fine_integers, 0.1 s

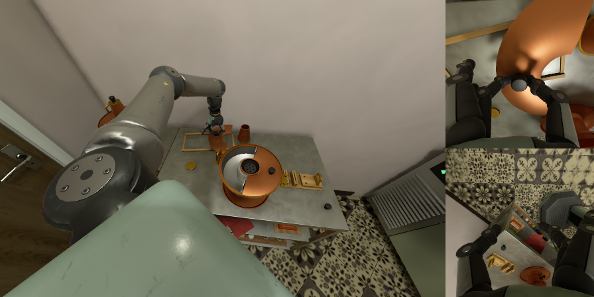R 507 -390 214, 0 0 -100, -100 6 0, 66, tips 0 -42 145, 23 103 129, 0 41 147, -23 102 130. L 586 549 92, 1 1 -100, 48 -88 -1, 16, tips 0 18 144, 23 -80 144, 0 -15 145, -23 -84 143. Base. Head 43 49. Camera 115 55 729, 48 45 -75, 68 -73 0
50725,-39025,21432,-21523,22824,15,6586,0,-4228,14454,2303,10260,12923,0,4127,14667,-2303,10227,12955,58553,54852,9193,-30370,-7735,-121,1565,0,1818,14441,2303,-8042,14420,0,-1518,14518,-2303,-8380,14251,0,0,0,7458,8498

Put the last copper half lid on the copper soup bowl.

50651,-39073,21436,-21509,22811,30,6688,0,-4345,14455,2303,10207,12885,0,4250,14660,-2303,10221,12967,57951,53305,14404,-30398,-7727,-95,95,0,51,13712,2303,-7900,14488,0,880,13418,-2303,-8103,14390,3,-7,-3,7453,8498
